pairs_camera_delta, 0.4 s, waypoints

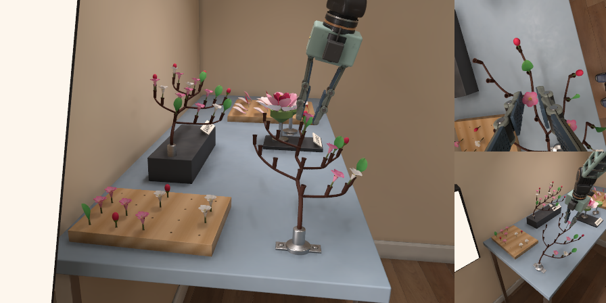R 178 -86 920, -22 85 48, 96 28 -6, 25. Base. Camera 401, 1 -95 -31

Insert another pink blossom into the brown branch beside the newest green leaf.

position x=-2 y=+4 z=+1 rotation rx=+0.0 ry=-0.1 rz=-0.3 grip=-2 | base forward=+0 left=+0 turn_left=+0.0
